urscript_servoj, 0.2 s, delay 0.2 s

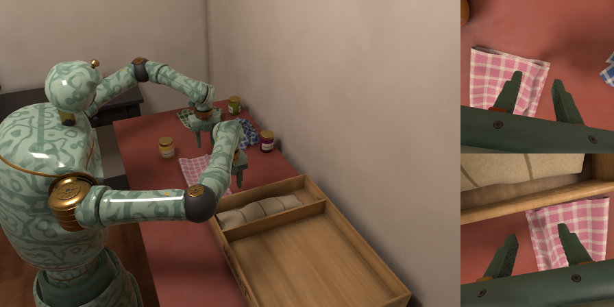R joints 110 30 -90 91 -124 114 112, 565 -138 67, 1 -1 -100, -100 -2 -1, 56. L joints 119 27 -102 89 134 -102 1, 566 124 71, 1 -1 -100, 100 -1 1, 42. Torso joints 198. Base. Camera 239 -1020 906, 28 75 -60, 93 -35 -1
servoj([1.9238, 0.5233, -1.5700, 1.5817, -2.1610, 1.9840, 1.9561]) # right
rq_move(125) # right
servoj([2.0754, 0.4787, -1.7745, 1.5566, 2.3375, -1.7803, 0.0229]) # left
rq_move(158) # left
set_torso([0.198])
set_base([0.000, 0.000, 0.0000])

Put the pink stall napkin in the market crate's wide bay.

servoj([1.9586, 0.4751, -1.5929, 1.5858, -2.1157, 1.9704, 1.7172]) # right
servoj([2.1036, 0.5717, -1.7396, 1.5865, 2.3657, -1.7965, -0.0243]) # left
